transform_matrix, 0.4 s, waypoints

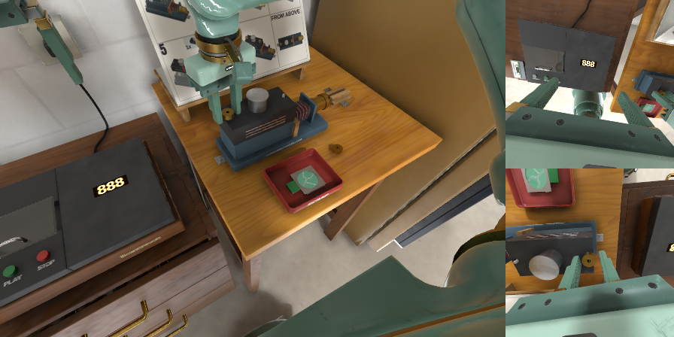R 530 -152 137, 1 0 -100, -22 98 0, 34. L 557 114 265, 0 0 -100, 0 -100 0, 110. Base. Camera 179 -33 453, 52 -26 -81, -45 -89 0
right matrix: -0.975 -0.221 0.006 0.530 -0.221 0.975 0.000 -0.152 -0.006 -0.002 -1.000 0.137; gripper: 0.034
left matrix: 1.000 0.000 -0.001 0.557 0.000 -1.000 0.000 0.114 -0.001 0.000 -1.000 0.265; gripper: 0.110
base: 0.000 0.000 0.000

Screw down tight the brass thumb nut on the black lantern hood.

right matrix: -0.430 -0.903 0.003 0.530 -0.903 0.430 0.001 -0.153 -0.002 -0.003 -1.000 0.137
left matrix: 1.000 0.000 0.000 0.557 0.000 -1.000 0.000 0.114 0.000 0.000 -1.000 0.265
